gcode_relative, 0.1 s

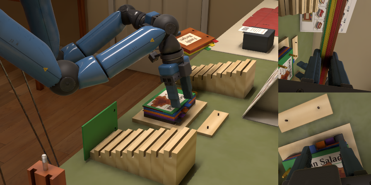R 595 69 901, 25 -7 -97, -45 -89 -5, 56. L 539 312 1012, 87 -46 -18, 17 -7 98, 19. Base. Camera 711 -1056 1476, -19 88 -44, 98 21 -1

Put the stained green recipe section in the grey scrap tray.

T1 G91 G1 X-16.4 Y2.1 Z5.1 A5.2 B-3.0 C-2.9 S20.4
T2 G91 G1 X0.0 Y0.0 Z0.0 A0.0 B0.0 C0.0 S0.5
